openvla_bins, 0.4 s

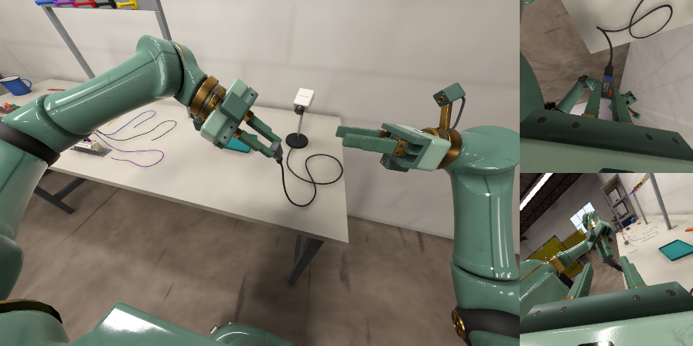R 156 -66 310, -98 -18 12, 19 -44 88, 50. L 22 -53 337, 79 52 32, 47 -85 22, 19. Camera 1259, 0 -68 -74

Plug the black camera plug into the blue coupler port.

131 132 127 130 148 121 115 129 138 137 177 136 162 0
